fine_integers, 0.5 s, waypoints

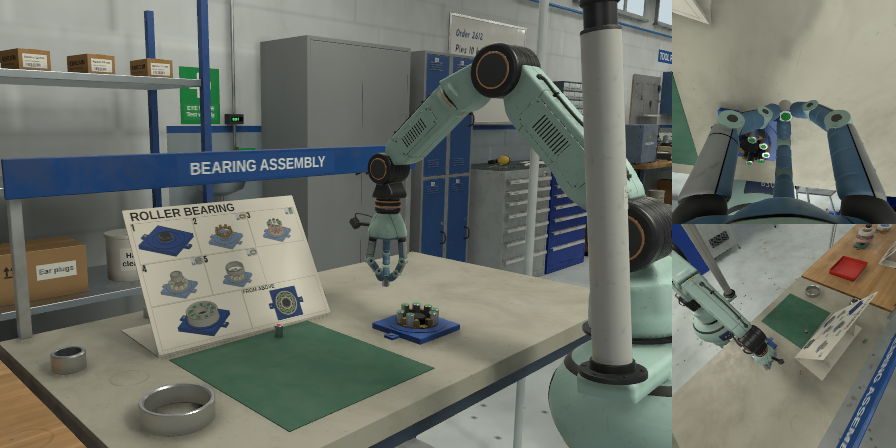R 520 15 969, 0 0 -100, -29 -96 0, 12, tips 0 -13 146, 15 8 146, -11 6 146. Base. Camera -411 1052 1327, 72 -67 -17, -68 -73 1
51953,1517,96884,-31074,4602,-57,1219,0,-1338,14612,1461,828,14644,-1061,585,14623,0,0,0

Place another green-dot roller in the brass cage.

42908,7758,96311,-31363,1327,86,25,0,-346,14102,59,53,13891,314,-187,13808,0,11,-1
